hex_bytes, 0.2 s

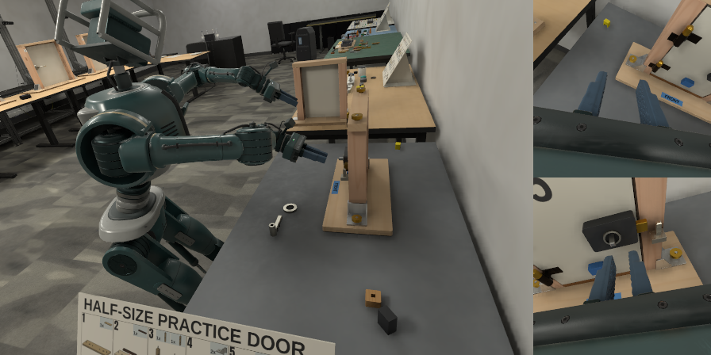R 116 453 923, 88 38 -27, -30 0 -95, 19. L 58 347 1228, 82 57 -3, -3 -1 -100, 39. Base. Camera 1378, -7 48 88, 99 14 0

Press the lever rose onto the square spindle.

7648F68197A74FA836D46800800800800800800A50800800800
